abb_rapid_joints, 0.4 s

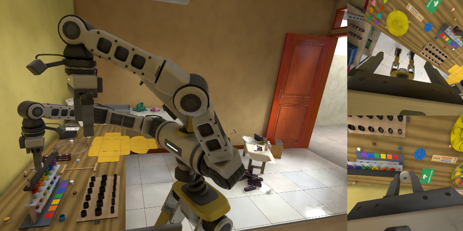R joints 102 32 -85 63 94 -104 -145, 554 -231 289, 0 0 -100, 6 100 0, 28. L joints 150 -1 -137 44 -21 111 -149, 440 78 531, 0 0 -100, 0 -100 0, 110. Torso joints 381. Base. Camera 517 573 693, -55 -79 -27, -83 56 7
T_ROB_R: MoveAbsJ [102.2,31.8,-85.3,62.8,94.5,-104.4,-144.7], vmax, fine, tool0;
T_ROB_R: g_MoveTo 27.6;
T_ROB_L: MoveAbsJ [150.0,-0.7,-137.4,43.7,-20.9,111.4,-149.1], vmax, fine, tool0;
T_ROB_L: g_MoveTo 110.0;
Set_torso [381.1];
Set_base [0.0,0.0,0.0];

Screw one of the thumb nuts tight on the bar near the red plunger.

T_ROB_R: MoveAbsJ [100.8,27.6,-86.1,45.1,90.4,-102.5,-159.5], vmax, fine, tool0;
T_ROB_R: g_MoveTo 20.7;
T_ROB_L: MoveAbsJ [150.0,-0.6,-137.4,43.8,-20.9,111.4,-149.1], vmax, fine, tool0;
Set_base [-0.1,0.0,0.0];
